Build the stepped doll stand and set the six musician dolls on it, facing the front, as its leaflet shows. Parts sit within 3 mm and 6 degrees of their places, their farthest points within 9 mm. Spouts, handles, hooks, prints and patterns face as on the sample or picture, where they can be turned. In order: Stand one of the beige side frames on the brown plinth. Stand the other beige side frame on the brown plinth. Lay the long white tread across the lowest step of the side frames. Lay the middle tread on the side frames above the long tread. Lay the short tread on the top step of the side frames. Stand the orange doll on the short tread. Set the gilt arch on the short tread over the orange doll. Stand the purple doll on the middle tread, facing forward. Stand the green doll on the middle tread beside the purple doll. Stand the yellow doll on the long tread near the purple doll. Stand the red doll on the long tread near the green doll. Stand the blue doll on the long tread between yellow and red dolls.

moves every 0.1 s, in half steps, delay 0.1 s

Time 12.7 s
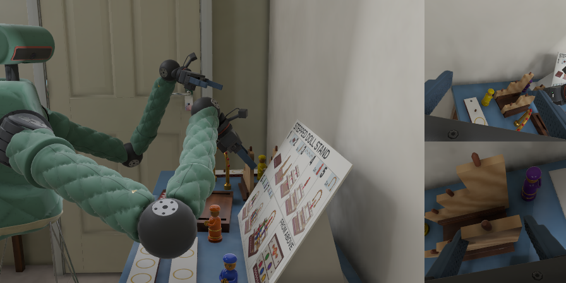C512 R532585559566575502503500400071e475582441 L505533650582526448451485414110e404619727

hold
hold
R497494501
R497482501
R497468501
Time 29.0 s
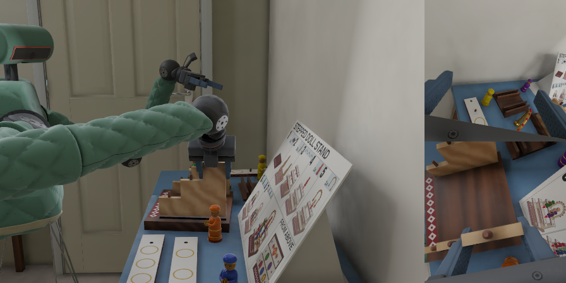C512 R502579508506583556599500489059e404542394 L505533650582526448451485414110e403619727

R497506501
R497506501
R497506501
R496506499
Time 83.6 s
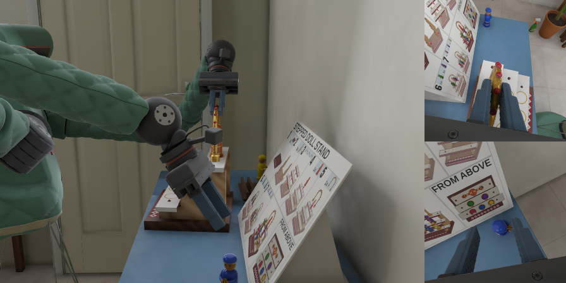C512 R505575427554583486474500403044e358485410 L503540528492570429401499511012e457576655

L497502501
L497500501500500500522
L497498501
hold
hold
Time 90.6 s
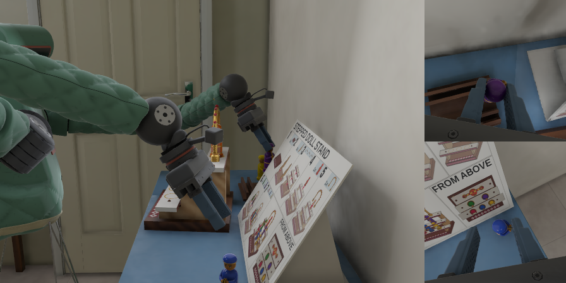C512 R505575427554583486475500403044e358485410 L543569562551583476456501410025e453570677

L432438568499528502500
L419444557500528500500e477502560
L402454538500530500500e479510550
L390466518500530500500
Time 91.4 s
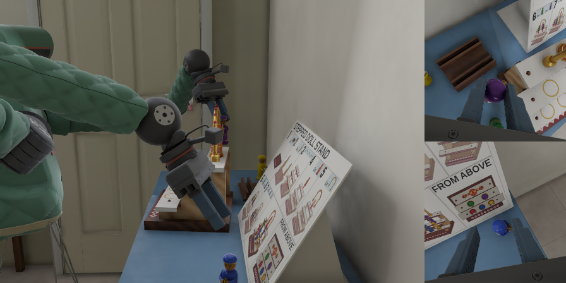C512 R505575427554583486475500403044e358486410 L505554573537583458424501434025e445571697

L418498416500530500500e523516445
L437498401500528500500e531510424
L456498389499528502500
L471498389499526502500
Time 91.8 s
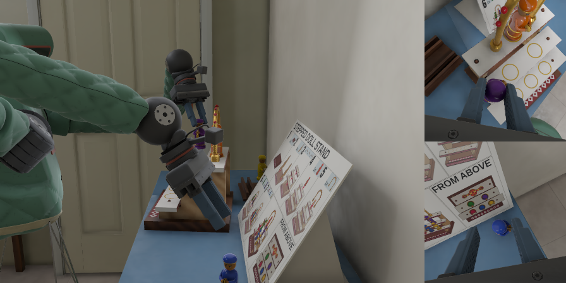C512 R505575427554583486474500403044e358485410 L489554554528583452412501452025e450572684

L481496386498524499500
L485498387498524499500
L491508400498522499500
L498520414498518499500
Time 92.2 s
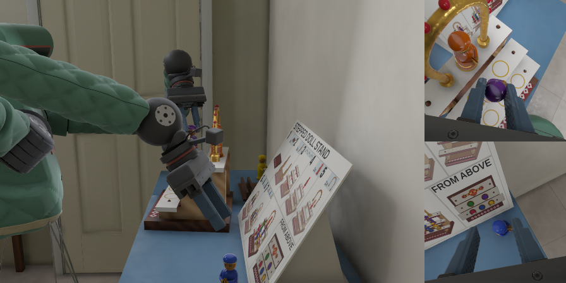C512 R505575427554583486474500403044e358485410 L486555530517583447405500469025e456570665

L506528445498510499500
L509528476498504499500e502526471
L506516496
L500504500
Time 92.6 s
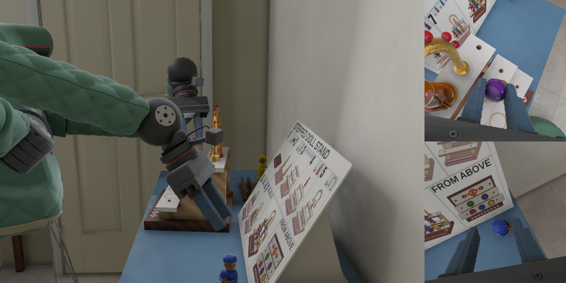C512 R505575427554583486475500403044e358485411 L488561520514583445403500475025e457574659

hold
hold
L497506501502500501500
L497514503504500501500
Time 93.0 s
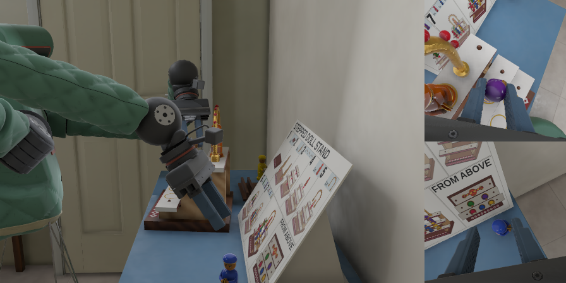C512 R505575427554583486474500403044e358485410 L488561520514583445403500475025e457574659

L497516503
L497512501
hold
L496498500
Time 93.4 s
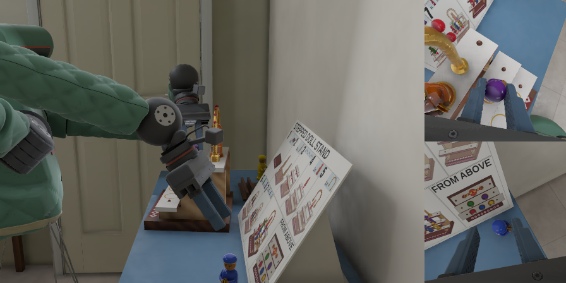C512 R505575427554583486474500403044e358485410 L488565520513583447403500475025e457575659

hold
L497498501
L497498501500500500519
hold
hold
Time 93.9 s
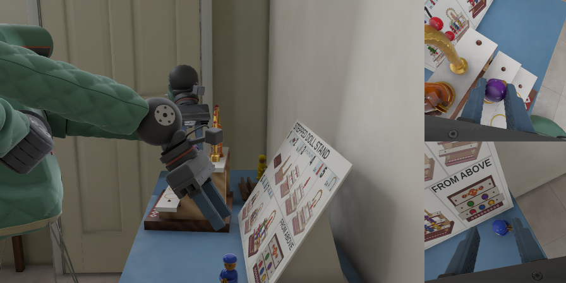C512 R505575427554583486475500403044e358485410 L488565520514583446403500475025e457576659

hold
hold
L497496501
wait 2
L495482507
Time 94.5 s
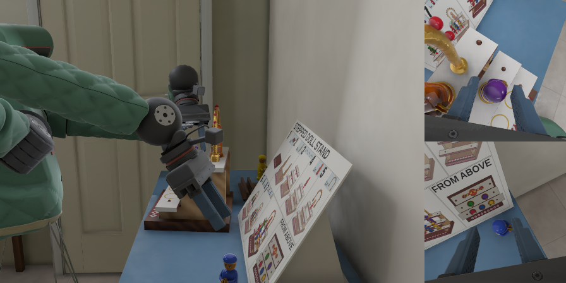C512 R505575427554583486475500403044e358485410 L488565520513583447403500475044e457576659

L495466513
L493442519500496500500
L492430522498488499506
L492436514497478497500
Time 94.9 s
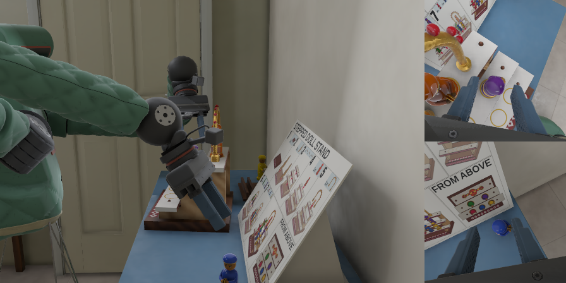C512 R505575427554583486475500403044e358485410 L487555523516583447404500472044e457569661

L494456504495468496500e503476493
L495470496494464498500e503482486
L496474494494464498500
L494476493495464496500
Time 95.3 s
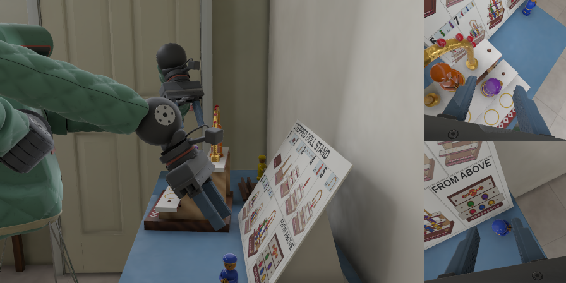C512 R505575427554583486474500403044e358485410 L487548523530581450414500449050e458563660

L492478493495462496500
L490482492495462496500
L488486491495464496500
L486492491496462494500
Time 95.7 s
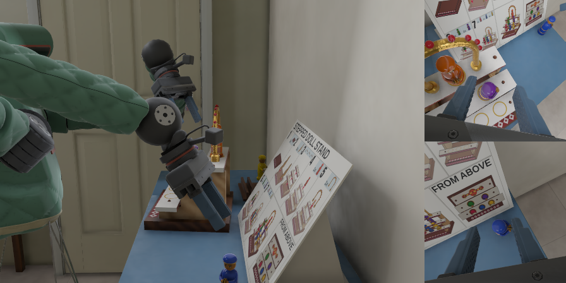C512 R505575427554583486475500403044e358485410 L485544521545578457431500427050e458557657

L488500491498462495500
L489506494498464495500
L493508497498464495500e501464481
L495514502498464495500e497440486
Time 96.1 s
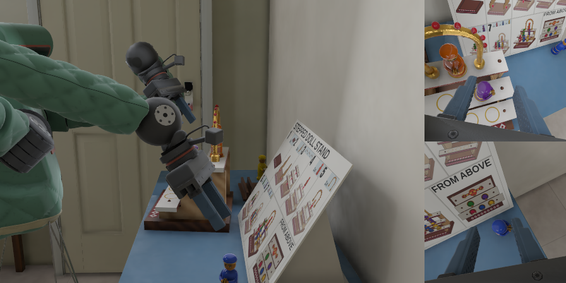C512 R505575427554583486475500403044e358485410 L484546519558576470454500411050e459550653

L497516503498462493500e494424487
L498518506498462493500e492422486
L497520507498464493500e491428479
L499522508498466495500e489430479
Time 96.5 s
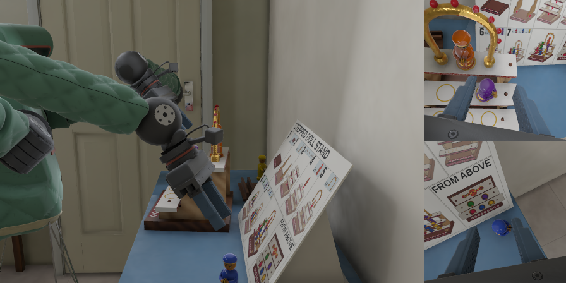C512 R505575427554583486474500403044e358485410 L484551520568572486480501402050e457534651

L500518506500470496500e488434474
L498512506499476497500e490446477
L497508503499484497500e493464480
Le497484486
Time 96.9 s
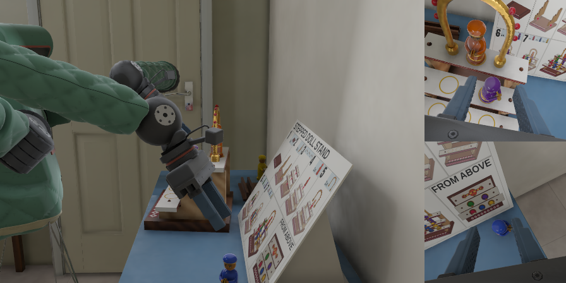C512 R505575427554583486475500403044e358485410 L484554521571570498497500400050e454522648

L497498503500498500500
hold
L497496501
L498498499
L502506501
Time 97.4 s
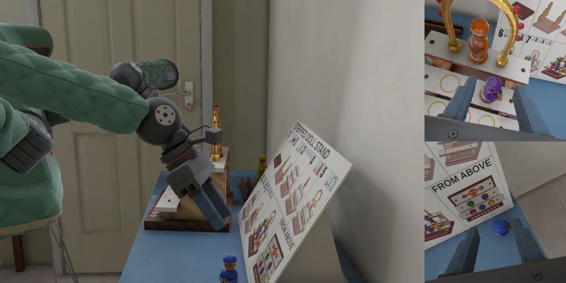C512 R505575427554583486475500403044e358485410 L484554521571570499498500400050e454521647

L506518500500498500500
L515530501
L519536501
L516532502
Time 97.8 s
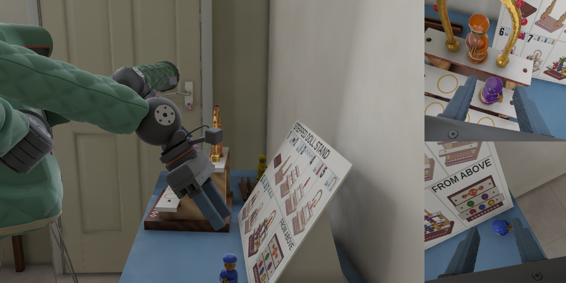C512 R505575427554583486475500403044e358485410 L487560521571570500499500400050e455524647

L510524502
L504510501
hold
hold
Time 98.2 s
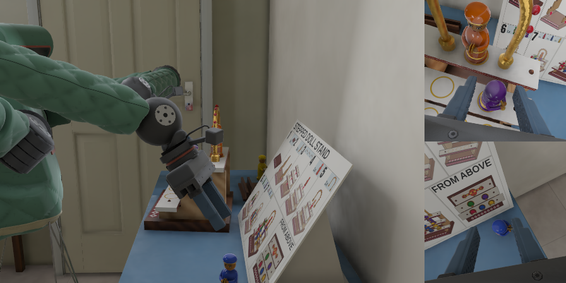C512 R505575427554583486475500403044e358485410 L489564521571570499499500400050e456526647

L497496501500500500469
hold
hold
hold
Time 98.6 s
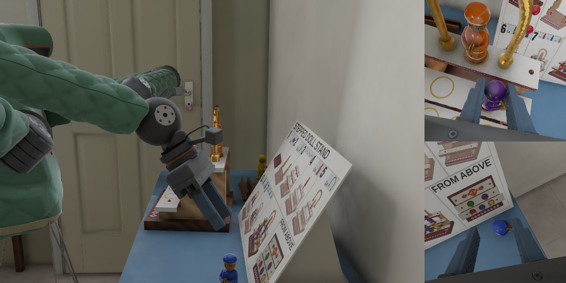C512 R505575427554583486475500403044e358485410 L489564521571570499499500400024e456526647

hold
hold
L497496501500500500493
L497496501500500500504
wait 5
L497484501
L497468501500502500500
L497458501500510500500
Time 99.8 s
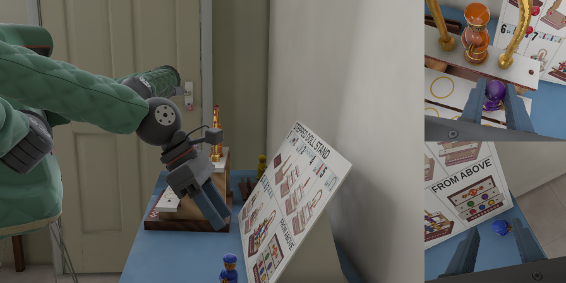C512 R505575427554583486475500403044e358485410 L489561521571571499499500400024e455525647

L496460499500520500500
L496472499500530500500
L496486499501536498500
L496494499500536500500
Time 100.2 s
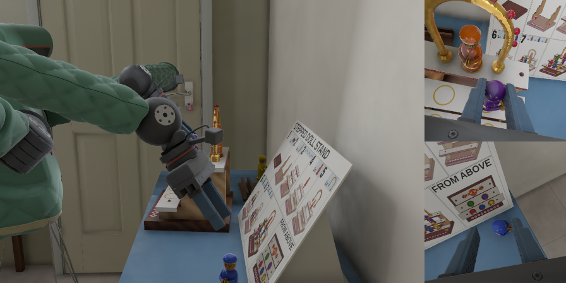C512 R505575427554583486475500403044e358485410 L489556521570571488482501402024e455525654

L494494498500536500500
L494494498500536500500
L493494497498536499500
L494492500498536499500
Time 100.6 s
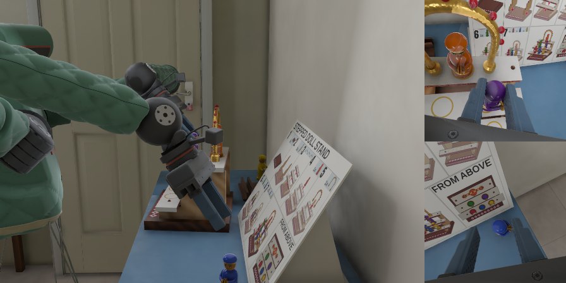C512 R505575427554583486475500403044e358485410 L489556520564571470457501410024e454530663

L494492500500536500500
L494494500500536500500
L492494499500538500500
L491494501500538500500
